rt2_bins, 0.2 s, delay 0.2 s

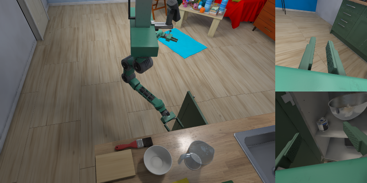R 265 -597 177, 49 -85 -19, -87 -50 0, 104. L 499 574 225, 88 -46 -13, -46 -89 0, 26. Base. Camera -104 -1182 1333, 5 65 -76, 100 -4 3

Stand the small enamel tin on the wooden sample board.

0 135 108 115 122 124 140 25 128 128 128 128 128 128 93 128 128 128
